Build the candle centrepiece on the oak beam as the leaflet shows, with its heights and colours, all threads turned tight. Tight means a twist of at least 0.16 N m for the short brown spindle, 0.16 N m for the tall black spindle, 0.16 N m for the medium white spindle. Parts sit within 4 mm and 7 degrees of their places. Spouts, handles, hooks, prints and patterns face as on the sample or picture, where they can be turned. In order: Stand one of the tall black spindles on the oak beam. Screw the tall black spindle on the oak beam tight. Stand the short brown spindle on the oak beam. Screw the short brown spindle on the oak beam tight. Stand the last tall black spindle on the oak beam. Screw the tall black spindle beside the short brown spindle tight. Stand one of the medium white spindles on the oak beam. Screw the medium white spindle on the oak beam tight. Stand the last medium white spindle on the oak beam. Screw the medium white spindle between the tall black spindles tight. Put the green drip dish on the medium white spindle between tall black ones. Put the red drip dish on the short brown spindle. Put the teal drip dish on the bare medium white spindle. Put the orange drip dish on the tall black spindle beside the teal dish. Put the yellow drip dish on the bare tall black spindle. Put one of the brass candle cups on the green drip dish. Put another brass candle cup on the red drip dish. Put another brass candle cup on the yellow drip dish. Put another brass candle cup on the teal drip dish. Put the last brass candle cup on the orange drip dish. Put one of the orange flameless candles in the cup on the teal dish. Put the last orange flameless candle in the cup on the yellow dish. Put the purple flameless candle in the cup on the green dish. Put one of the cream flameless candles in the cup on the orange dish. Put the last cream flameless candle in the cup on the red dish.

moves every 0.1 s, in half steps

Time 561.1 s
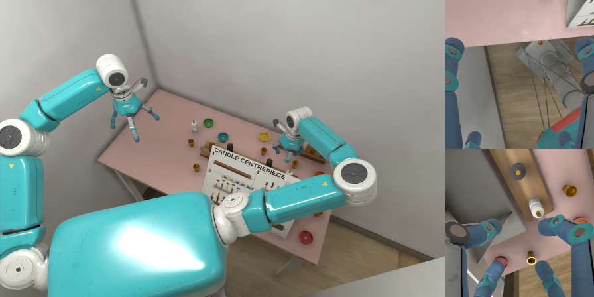C557 R567720392501600500599499487052t500468624i533500623m500532623r468500623e586647324 L429670392500600499597500524126t500573623i573500623m500427623r427500623e373636351

R422462494500464500500
R418474495499464501500
R415484495499464501500
R414492494500464500500
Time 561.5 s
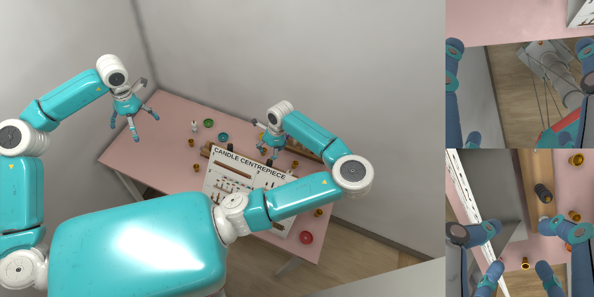C557 R547713391500600500598500518052t500468624i533500623m500532623r468500623e586649330 L429670392500600499597500524126t500573623i573500623m500427623r427500623e373636351

R414496494500464500500
R412498495500464500500
R414498497500464500500e485526569
R414498497500464500500e477520572
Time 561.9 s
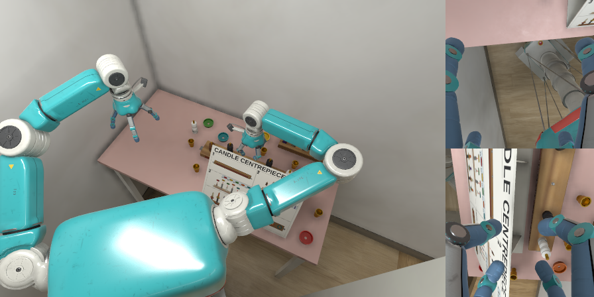C557 R528713390501600500590499544052t500468624i533500623m500532623r468500623e584655344 L429670392500600499597500524126t500573623i573500623m500427623r427500623e373636351

R414498497500464500500
R414498494499464501500
R416498494499466501500
R428498496501470501500
